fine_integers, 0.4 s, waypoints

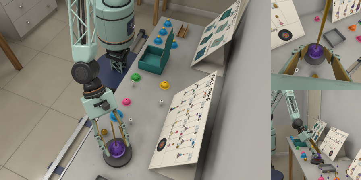R 463 -901 86, 49 -39 -78, -62 -79 0, 77. Base. Camera 679 -1186 935, -24 55 -80, 92 39 -1
46333,-90133,8592,26194,-9086,9240,7667,0,0,0

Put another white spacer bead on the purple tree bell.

43165,-85472,9959,26219,-8981,9281,7666,7,-3,0
